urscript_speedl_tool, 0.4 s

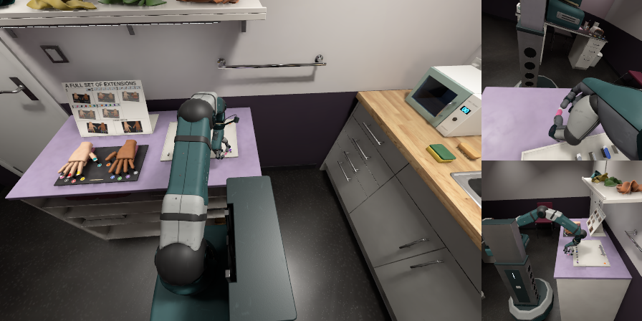R -77 700 589, 34 94 -5, -50 14 -86, 10, tips 18 28 106, 18 62 108, 6 43 69. Base. Head -94 52. Camera 781, 0 78 62, 100 0 0

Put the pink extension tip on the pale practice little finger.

speedl(in_tool([0.053, 0.040, -0.015, -0.17, -0.20, -0.35]), a=5)
rq_move(233)
set_thumb([0.000, 0.000, 0.000])
set_index([0.000, 0.000, 0.000])
set_middle([0.000, 0.000, 0.000])
set_base([0.000, 0.000, 0.000])
set_head([0.00, 0.00])
